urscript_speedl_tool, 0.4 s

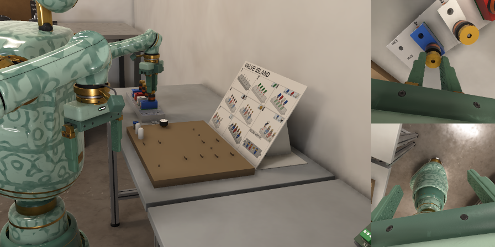R -177 338 728, 0 100 0, -55 0 -83, 110. L -134 427 1603, 0 100 0, 54 0 84, 24. Base. Camera 520, 1 34 94, 100 -3 0

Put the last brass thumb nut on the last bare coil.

speedl(in_tool([0.000, 0.000, 0.000, 0.00, 0.00, 0.00]), a=5) # right
rq_move(0) # right
speedl(in_tool([0.000, -0.001, -0.001, 0.00, 0.00, 0.41]), a=5) # left
rq_move(171) # left
set_base([0.000, 0.000, 0.000])
